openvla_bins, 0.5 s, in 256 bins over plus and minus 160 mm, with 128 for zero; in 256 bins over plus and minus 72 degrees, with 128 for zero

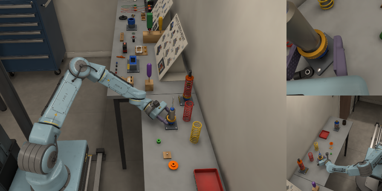R 114 131 1156, 74 63 -21, -62 53 -58, 57. Camera 918, -1 -74 -67

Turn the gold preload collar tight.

138 122 135 128 128 128 194
